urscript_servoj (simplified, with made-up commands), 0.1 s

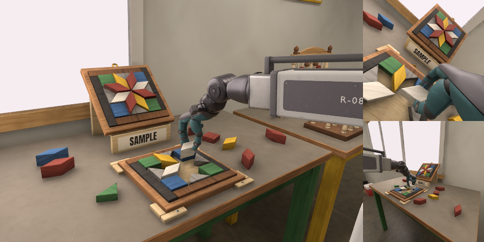R joints -18 81 40 -5 -44 8, 643 204 925, 0 0 -100, 98 22 1, 33, tips 15 19 122, 23 67 123, 6 67 123, -8 28 64, -17 31 57. Torso joints 703. Base. Camera -59 554 1281, 86 -39 -34, -40 -92 5
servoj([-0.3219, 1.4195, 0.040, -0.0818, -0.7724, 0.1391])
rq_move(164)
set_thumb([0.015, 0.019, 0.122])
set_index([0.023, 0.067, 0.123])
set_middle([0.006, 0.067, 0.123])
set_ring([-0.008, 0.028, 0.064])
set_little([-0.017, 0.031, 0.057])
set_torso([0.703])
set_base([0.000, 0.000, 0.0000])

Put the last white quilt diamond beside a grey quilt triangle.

servoj([-0.3263, 1.4100, 0.041, -0.0980, -0.7637, 0.1540])
rq_move(204)
set_thumb([0.016, 0.034, 0.118])
set_index([0.022, 0.060, 0.121])
set_middle([0.006, 0.059, 0.120])
set_ring([-0.008, 0.028, 0.063])
set_little([-0.017, 0.032, 0.057])
set_base([0.000, 0.000, 0.0001])
